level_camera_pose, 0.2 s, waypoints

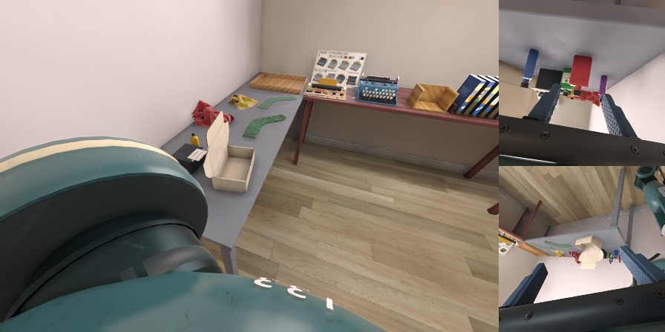R 341 163 -69, -25 68 69, -66 40 -63, 110. L -504 491 468, 42 56 72, -85 -3 52, 62. Base. Head 46 42. Camera 588, 0 67 74, 100 0 0
R585541233475568569434540437110 L374623367542556572415497552062 B500500500 E500500

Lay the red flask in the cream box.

L375624367543556571414500552062
